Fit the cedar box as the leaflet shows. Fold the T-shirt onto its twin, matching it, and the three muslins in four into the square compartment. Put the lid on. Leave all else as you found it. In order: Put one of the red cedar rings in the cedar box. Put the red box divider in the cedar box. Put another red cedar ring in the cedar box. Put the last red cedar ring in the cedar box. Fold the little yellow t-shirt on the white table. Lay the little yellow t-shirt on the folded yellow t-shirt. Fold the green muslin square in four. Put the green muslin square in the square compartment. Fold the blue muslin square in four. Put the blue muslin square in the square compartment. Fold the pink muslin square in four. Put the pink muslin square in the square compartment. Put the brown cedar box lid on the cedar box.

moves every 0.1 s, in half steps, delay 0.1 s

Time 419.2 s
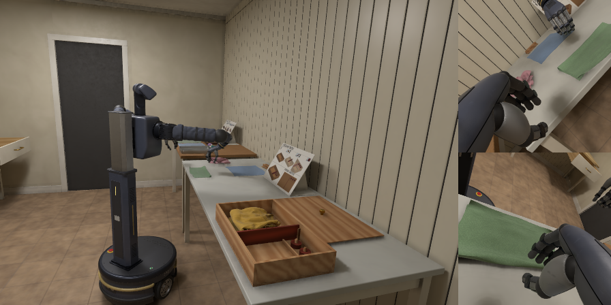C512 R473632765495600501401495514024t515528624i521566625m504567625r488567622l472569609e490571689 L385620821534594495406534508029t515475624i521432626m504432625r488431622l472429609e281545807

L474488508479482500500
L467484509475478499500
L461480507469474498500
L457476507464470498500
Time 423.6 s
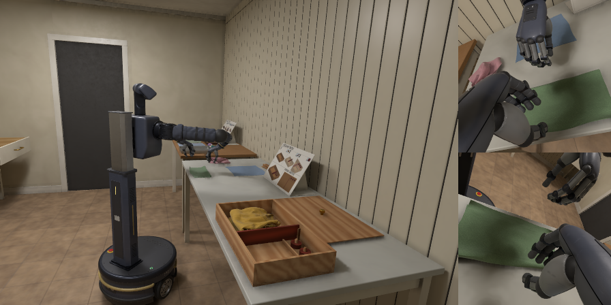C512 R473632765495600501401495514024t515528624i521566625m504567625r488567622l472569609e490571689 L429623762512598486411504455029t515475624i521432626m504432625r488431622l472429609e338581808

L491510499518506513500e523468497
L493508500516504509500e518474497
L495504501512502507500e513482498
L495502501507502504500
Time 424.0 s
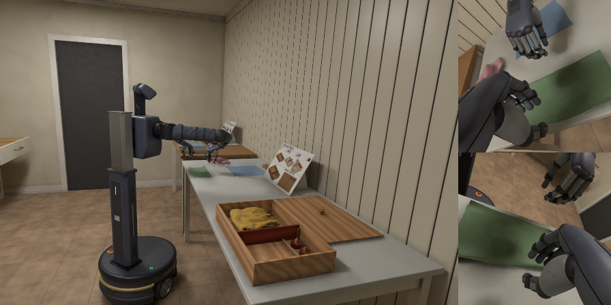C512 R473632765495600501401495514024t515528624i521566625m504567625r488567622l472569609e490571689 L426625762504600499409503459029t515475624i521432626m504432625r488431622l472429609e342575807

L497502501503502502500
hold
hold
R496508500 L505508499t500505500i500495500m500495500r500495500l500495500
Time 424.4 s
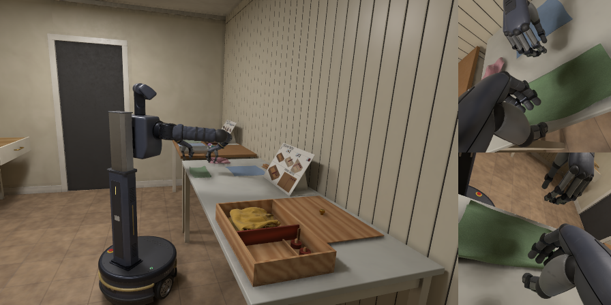C512 R473632765495600501401495514024t515528624i521566625m504567625r488567622l472569609e490571689 L426625762502600501409502460029t515475624i521432626m504432625r488431622l472429609e342575807

R488518500 L512520495
R482528503 L518534492t500504500
R477532503 L523542493
R478534501 L526546492e523520484
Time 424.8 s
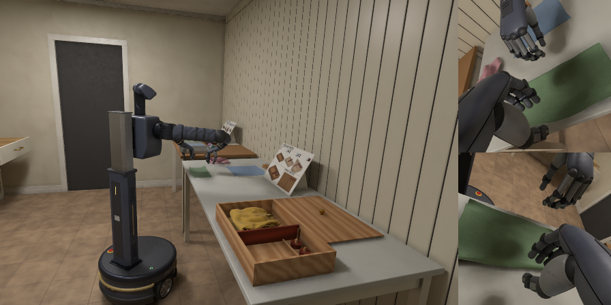C512 R470637765495600501401495514024t515528624i521566625m504567625r488567622l472569609e489573689 L429631761502600501409502460038t515480624i521427626m504427625r488426622l472425609e345579805

R483534502 L524546491
R487530502 L521544492
R493526500 L516540496
R496522500e499502509 L511534497500500500500
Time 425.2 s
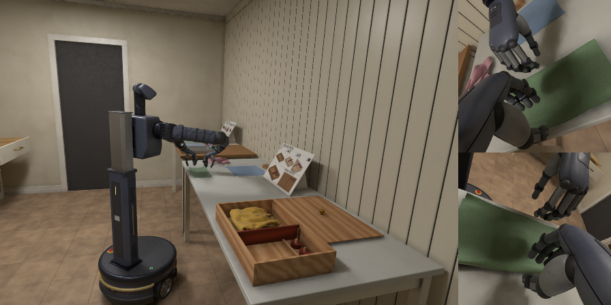C512 R467644765495600501401495514024t515528624i521566625m504567625r488567622l472569609e489576691 L434641760502600501409502460038t515480624i521427626m504427625r488426622l472424609e349584801

R497520501 L504532498
R500518500 L501526498
R500520500 L501524498
R500518500 L500522500
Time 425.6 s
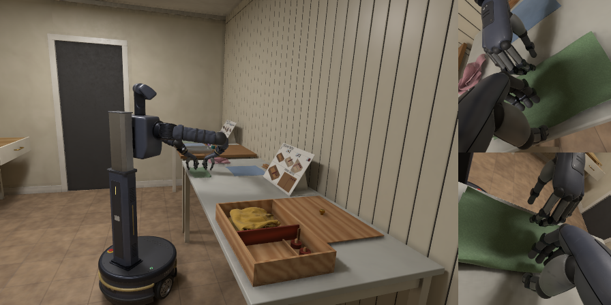C512 R467649765495600501401495515024t515528624i521566625m504567625r488567622l472569609e489577692 L435648759502600501409502460038t515480624i521427626m504427625r488426622l472424609e350588800

R498516499 L500520500
R498512499 L500516500
R500508500 L498512499
R500504500
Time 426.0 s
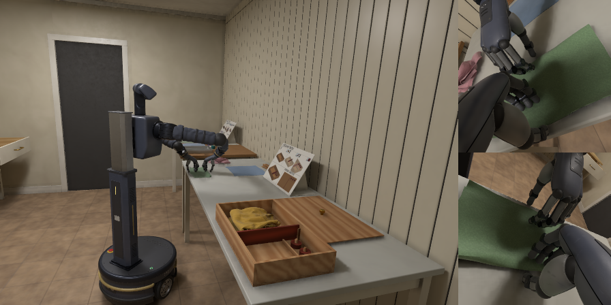C512 R466652765495600501401495514024t515528624i521566625m504567625r488567622l472569609e488578692 L435652759502600501409502460038t515480624i521427626m504427625r488426622l472424609e350590799

hold
hold
R497502501t500504500i500497500m500496500r500496500l500495500 L502502501t500495500i500505500m500504500r500505500l500504500
R495502501501500503500i500496500r500495500 L505502503t500494500i500506500m500505500r500506500l500505500
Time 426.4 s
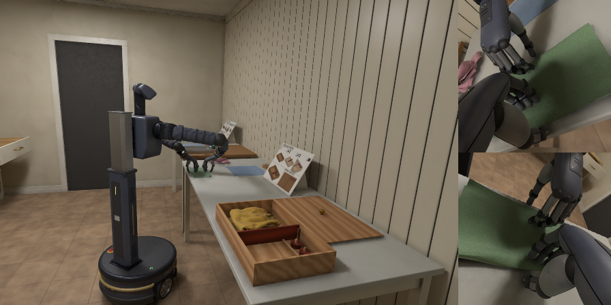C512 R466652765495600501401495515023t515528624i521566625m504566625r488566622l472568609e488578692 L436652759502600501409502460037t515479624i521427626m504427625r488427622l472425609e349591799

R493502500t500505500m500496500r500495500l500495500 L505502503i500506500m500505500r500506500l501505500
R493502500500500504500t500504500i500496500m500496500r500495500l500494500 L505502503500500500500t500496500i500506500m500505500r500506500l501505500
R495502501500500504500t500504500i500496500m500496500r500495500l500494500 L505502503t500496500i500506500m500505500r500506500l500505500
R495502501501500505500t500504500i500496500m500496500r500495500l500494500 L505502503t500496500i500507500m500505500r500506500l500505500
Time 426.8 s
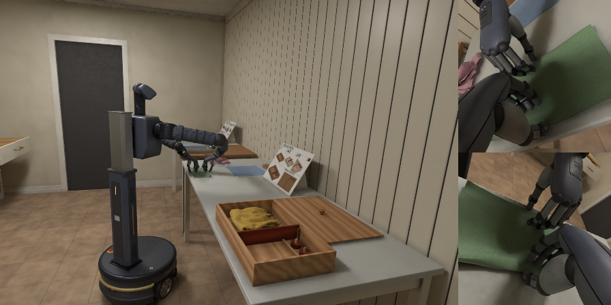C512 R465652765492600501401492515013t515532624i521561625m504560625r488559622l472560609e488579692 L437652760502600501409503460024t515473624i521434626m504434625r488435622l473432609e350591799

R495504501501500505500t500505500i500496500m500495500r500495500l501494500 L503504502500500500500t500496500i500507500m500505500r500506500l500505500
R496504500500500504500t500505500i500496500m500495500r500495500l501494500 L503504502501500498500t500496500i500507499m500505500r500506500l500505500e503496499
Rt500505500i500496500m500495500r500495500l500494500 L505504503t500496500i500508499m500505500r500506500l500505500
Rt500506500i500495500m500495500r500495500l500494500 L505504503t500495500i500507499m500505500r500506499l500505500
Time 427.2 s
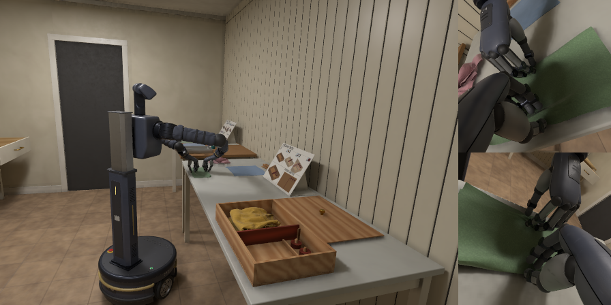C512 R464652766490599502402490515005t515536625i521556625m504555625r488554622l473554610e488579692 L438652760504600502409504460014t515469625i521441626m504439625r488442622l472438609e350590799

Rt500506500i500495500m500495500r500495500 L505504503501500498500t500494500i500506500m500505500r500506499l500505500
R500504500t500506500i500495500m500495500r500495500 L504504505t500494500i500505500m500505500r500506500l500506500
Rt500507499i500495499m500495500 L502504504501498498500t500493500i500505500m500505500l500506500
Rt500507499i500495499 Lt500492499i500506499m500505500r500505500l500506500
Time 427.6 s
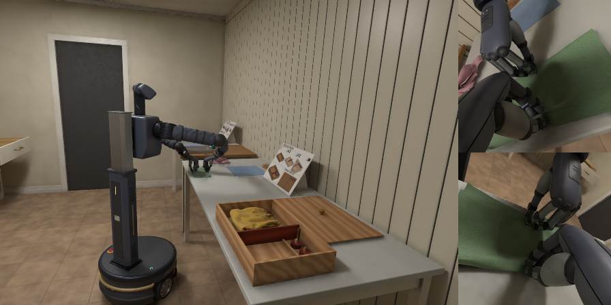C512 R464652766490599502402490515000t515540625i521552626m504549626r488548622l472549610e488579692 L439652760504600502409505460005t515466625i521447626m504445626r488449622l472445609e351590799

Rt502516494i499492497m501496498 Lt500491499m500506500l501506500
Rt503530486i498484493m501493495 Lt501490499i500504499m500506500
Rt505540478i497478489m501489493 Lt501487496i499505498m500503498
Rt506537479 L501506503500500500500t503472489i498513494m501507496
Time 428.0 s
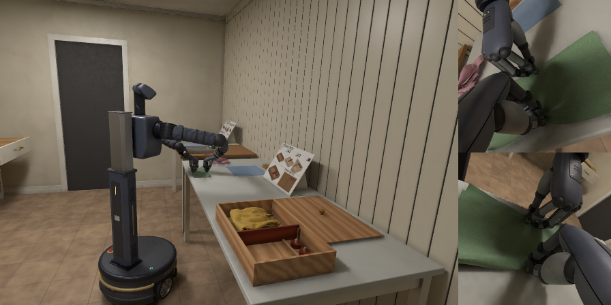C512 R464652765489599501402489515000t514546624i520551626m504548625r488547622l472549610e488579693 L439652760505600502409506459000t514463626i521450625m504449626r488453622l473451610e351590799

Lt505460480i497521490m501511494
Lt506457477i498523488m501511494
hold
R500500500 L501502503
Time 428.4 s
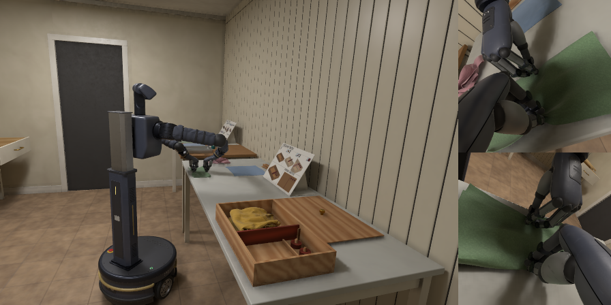C512 R464652766489599502402489515000t515547624i522551626m505548625r488547622l472549610e488579693 L439652760505600502409506459000t514461625i521450626m502452625r488453622l473452609e351590799

R500494500501498503500 L499496502501500498500
R502484501 L499488502503500495500
R502476501500500504500 L499476502502500492500
R500470500501502505500 L497470501503500490500
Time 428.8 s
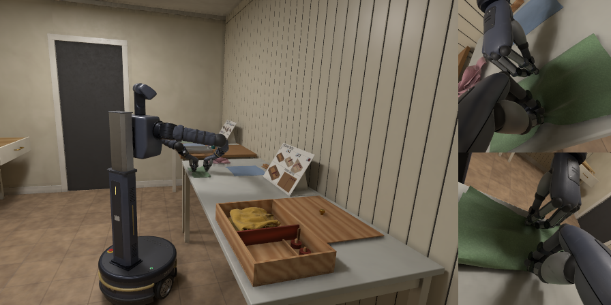C512 R464649766487599502402487514000t515547624i522551626m506548625r488547622l472549610e488579692 L439649761508600503409509460000t514461625i521450626m502452625r488453622l473452609e350590799

R500468500500500507500 L497468501505500491500i497524488
R502468501500500507500 L498468499505500491500
R503470499501500505500t500500499i499497499m498502500r500504500l500504500 L498468499503500490500e496486507
R501472498501500505500t500498499i500498499 L498472499502500492500e496486507
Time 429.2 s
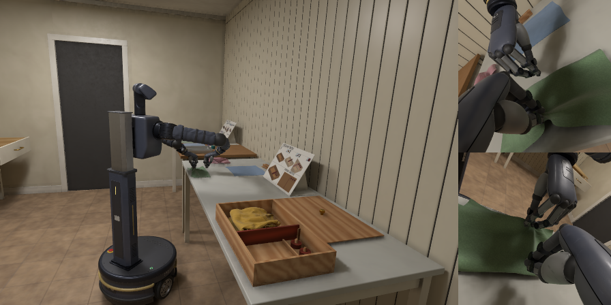C512 R464642766482598503403482514000t515546624i522552626m505548625r488548622l472549609e489577691 L439642761515599507410517460000t514460625i522450626m502452625r488453622l473452609e348588801

R500476500501500505500t500498499i500499499m498502500 L498478499503500495500e498492503
R500484500t500502498i500497499 L498486499502500497500e499496502
L498494499e499498502
Rt500503499 L500498500501500498500
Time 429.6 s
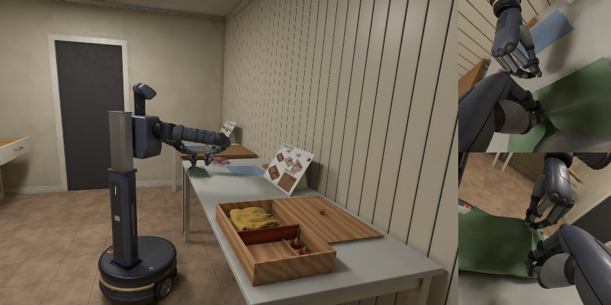C512 R464639765480598503403480514000t514544623i522552626m503550625r488551622l472552610e489576690 L439639761518598508410520460000t514460625i522450626m502452625r488453622l473452609e348586802

L500500500
hold
Rm501499500
Rm500499500
R502498501t500499500i500501500m500502500r500503500l500503500 L503500502499500502500
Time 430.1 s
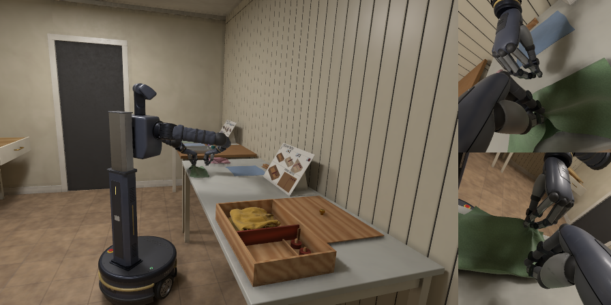C512 R464639766480598503403480514000t514543623i522552626m504550625r488551622l472553610e489577690 L439639761519598509411521460000t514460625i522450626m502452625r488453622l473452609e348587802

R506496501t500489501i500510501m500507500r500508500l499510501 L508500502
R512496500t500480501i501518501m500517501r500518501l500517500 L514498504499500502500
R515494497498500499500t500480501i500517501m501518501r500514500l500513500 L519498504498500503500
R517494498499500497500i499512499m501513500l501507499 L522498506497500505500
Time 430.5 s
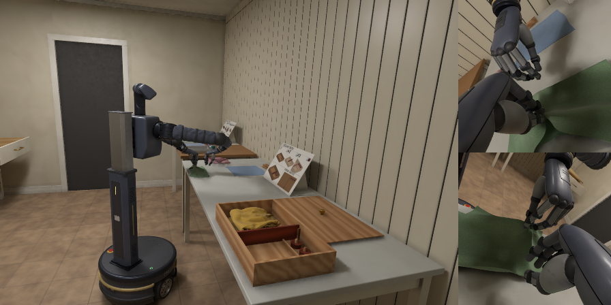C512 R467638765480598503403480514024t514527624i523567627m503565626r488566622l472567610e489576690 L442639762517598507410518460000t514460625i522450626m502452625r488453622l473452609e350586801

R517494498t501495500r500506499l500506499e502488501 L522500506497500505500
R515494497499500497500i499502499 L519504507497500505500
R517492498t501501500i499500499l500504500 L518508506499500506500
R517492498499500497500m500501500 L514512504500500504500e506516490
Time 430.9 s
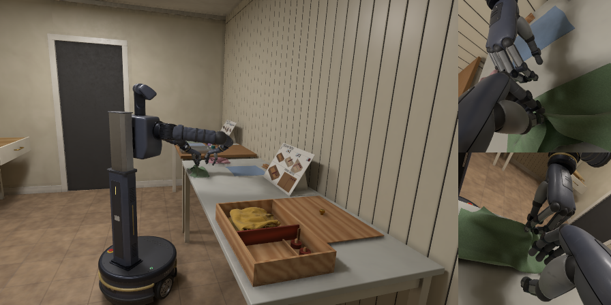C512 R470637765482598503403482514034t515522624i522572626m504570626r488571621l472573609e489575690 L446639763513599505410514460000t514460625i522450626m502452625r488453622l473452609e352585800

R516492500 L508518502498500503500e502526489
R516494500499500497500 L502522501498500503500e499530490
R516494500499500497500 L500522500498500503500e496532491
R517492498499500497500 L499522502498500503500e499528490
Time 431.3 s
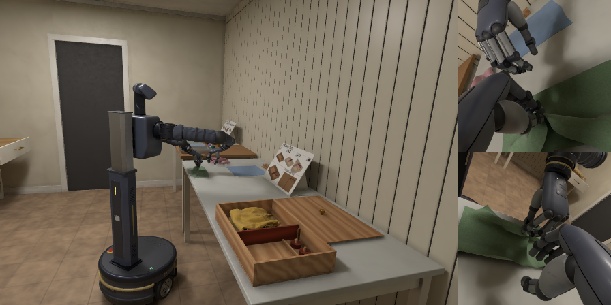C512 R474635765484599502402483514033t515523624i521571625m504571626r488572621l472574609e489574691 L447643763510599504409511460000t514460625i522450626m502452625r488453622l473452609e353590797

R517492498499500497500 L500522500500500504500e499524490
R517494498499500497500 L500522500498500503500e499524490
R517494498 L500522500497500505500e496524491
R514494499499500497500 L500518500e497524489
